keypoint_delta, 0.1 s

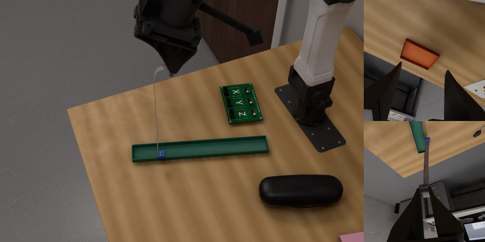R -22 553 580, -43 90 -3, 7 0 -100, 16. L 219 687 16, -34 94 -10, 61 13 -78, 75. Camera 1610, -1 77 64, 100 2 0

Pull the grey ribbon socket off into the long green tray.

R509499500503501494501502514 L500500500
